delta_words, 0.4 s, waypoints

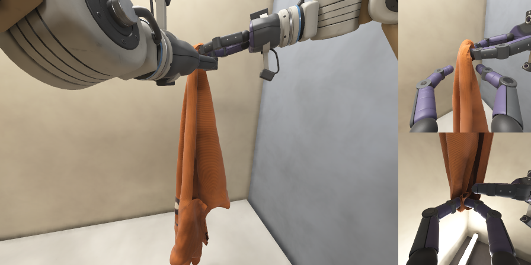R 9 -60 367, -94 21 27, -28 -1 -96, 1, tips 0 -12 144, 0 5 143. L -14 -31 348, 29 0 96, 96 1 -29, 42, tips 0 30 146, 0 -29 147. Base. Head -14 18. Camera 1636, 0 32 95, 100 0 0

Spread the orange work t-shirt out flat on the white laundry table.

R right 1 tipaway 0 close 1t500530481i500462470 L right 1 up 2 away 3 close 13t500493500i500507500 B500500500
